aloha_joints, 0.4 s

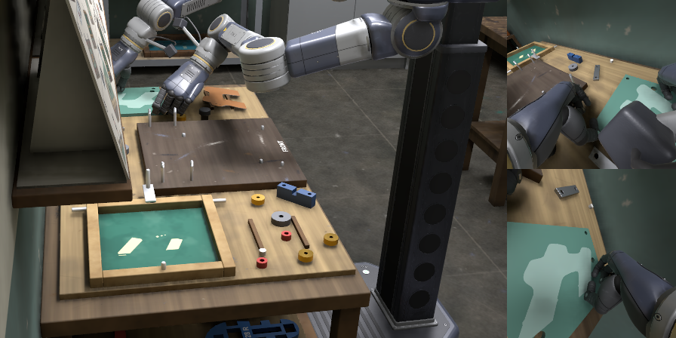R joints 37 81 -96 69 65 -45 1, 663 -199 14, 17 -26 -95, 81 59 -2, 1, tips 18 37 103, 18 61 106, 6 44 66, -9 40 59, -21 40 54. L joints -7 75 -93 75 33 -97 146, 548 -70 27, 38 -25 -89, -57 -82 -2, 16, tips 17 -25 106, 17 -69 107, 6 -43 75, -9 -40 66, -22 -39 59. Torso joints 506. Base. Camera 730 1571 727, -22 -86 -46, -97 22 5
[-0.118, 1.318, -1.619, 1.305, 0.574, -1.701, 2.551, 0.16, 0.017, -0.025, 0.106, 0.017, -0.069, 0.107, 0.006, -0.043, 0.075, -0.009, -0.040, 0.066, -0.022, -0.039, 0.059, 0.640, 1.420, -1.677, 1.213, 1.138, -0.788, 0.009, 0.01, 0.018, 0.037, 0.103, 0.018, 0.061, 0.106, 0.006, 0.044, 0.066, -0.009, 0.040, 0.059, -0.021, 0.040, 0.054, 0.506, 0.000, 0.000, 0.000]

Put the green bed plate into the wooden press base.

[-0.119, 1.317, -1.619, 1.301, 0.575, -1.698, 2.549, 0.17, 0.017, -0.025, 0.106, 0.017, -0.068, 0.108, 0.006, -0.044, 0.074, -0.010, -0.040, 0.066, -0.021, -0.039, 0.059, 0.631, 1.413, -1.665, 1.158, 1.177, -0.778, -0.058, 0.03, 0.018, 0.035, 0.106, 0.019, 0.061, 0.106, 0.006, 0.044, 0.067, -0.011, 0.041, 0.060, -0.021, 0.040, 0.054, 0.506, 0.000, 0.000, 0.000]
